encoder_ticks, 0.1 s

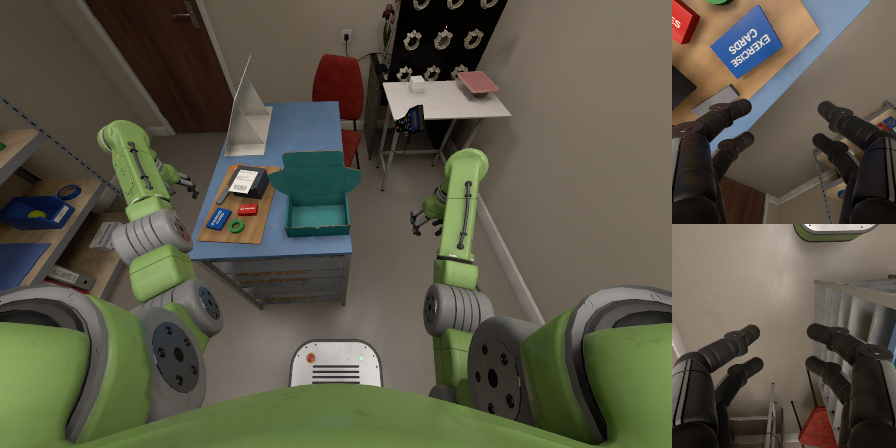R joints 13 -21 87 48 63 -152 -40, 473 -291 970, 0 0 -100, 0 100 0, 43, tips 18 -30 146, 18 30 146, -18 30 146, -18 -30 146. L joints 33 36 43 23 39 -118 -41, 588 528 977, 9 8 -99, -68 73 0, 62, tips 18 39 147, 18 -39 147, -18 -39 146, -18 39 147. Torso joints 738. Base. Head 0 57. Camera 101 -8 1571, 54 1 -84, 0 -100 -1
2194,1812,3035,2596,2766,324,1593,43,18,-30,146,18,30,146,-18,30,146,-18,-30,146,2425,2460,2540,2311,2488,710,1582,62,18,39,147,18,-39,147,-18,-39,146,-18,39,147,738,0,0,2048,2049,2699

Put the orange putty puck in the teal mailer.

2190,1813,3035,2595,2764,325,1595,43,18,-29,146,18,29,146,-18,29,146,-18,-30,146,2425,2468,2531,2308,2486,715,1579,62,18,39,147,18,-39,147,-18,-39,147,-18,39,147,738,10,38,1998,2049,2699
